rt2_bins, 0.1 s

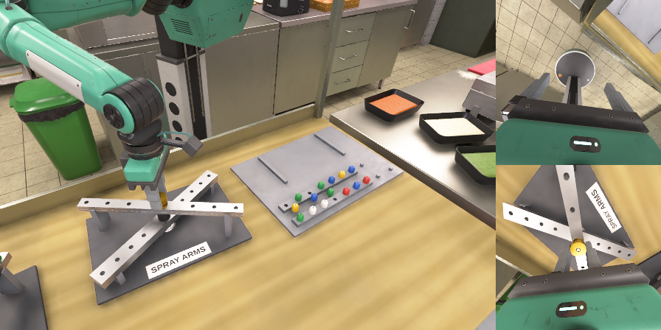R 445 -655 111, 0 0 -100, 54 -84 0, 29. L 371 26 353, 1 0 -100, 0 -100 0, 110. Base. Camera 823 -899 549, -42 64 -65, 83 56 1

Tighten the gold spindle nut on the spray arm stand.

0 128 128 129 128 128 128 253 128 128 128 128 128 128 0 128 128 128
